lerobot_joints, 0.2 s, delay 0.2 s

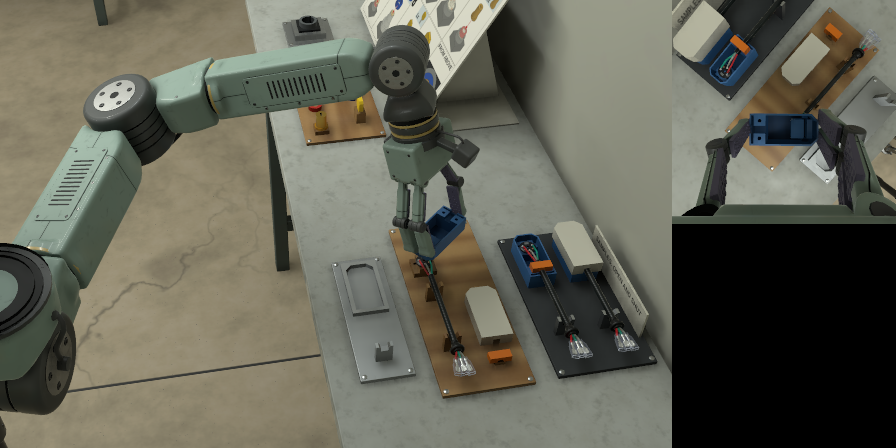R joints -72 96 74 90 76 90 29, 756 193 85, 21 -22 -95, -76 -64 -2, 81. Torso joints 553. Camera 456 -633 909, 14 71 -69, 98 -19 0
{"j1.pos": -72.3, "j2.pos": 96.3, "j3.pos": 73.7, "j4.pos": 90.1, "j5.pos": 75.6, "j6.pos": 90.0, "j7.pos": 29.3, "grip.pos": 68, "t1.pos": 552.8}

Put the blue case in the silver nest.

{"j1.pos": -69.4, "j2.pos": 95.0, "j3.pos": 72.4, "j4.pos": 85.5, "j5.pos": 71.9, "j6.pos": 99.5, "j7.pos": 61.2, "grip.pos": 62, "t1.pos": 552.8}
